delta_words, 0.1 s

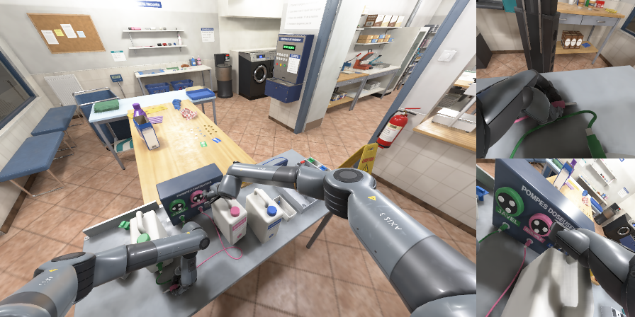R -94 628 449, 1 100 0, -49 0 87, 0, tips 58 90 67, 27 87 124, 6 87 124, -16 88 121. L -251 795 167, -60 77 -23, -56 -19 81, 2, tips 17 -34 123, 25 -60 124, 6 -44 69, -13 -40 61. Base. Camera 1687, 0 63 77, 100 0 0

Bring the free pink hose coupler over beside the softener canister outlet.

R right 0 open 1t500499500i500500500m500499500r500500500 L up 2 tipaway 0 close 2t502486496i499514495m500500498r500500498 B500500500
